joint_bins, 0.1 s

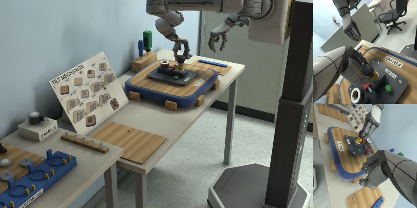R joints 5 72 -49 139 24 -45 34, 404 -257 180, 0 1 -100, 76 65 1, 26, tips 15 29 134, 26 72 136, 7 72 135, -11 43 71. L joints 83 36 -101 102 112 -30 -47, 524 -22 190, 0 0 -100, 34 94 0, 38, tips 14 -24 134, 26 -79 136, 6 -77 135, -11 -47 60. Torso joints 870. Base. Camera -458 1999 1116, 43 -77 -48, -87 -49 0

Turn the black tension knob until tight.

128 128 128 128 128 128 128 65 128 128 128 128 128 128 128 128 128 128 128 128 121 124 141 117 137 102 98 58 127 128 128 128 128 128 128 128 128 128 128 128 128 128 128 128
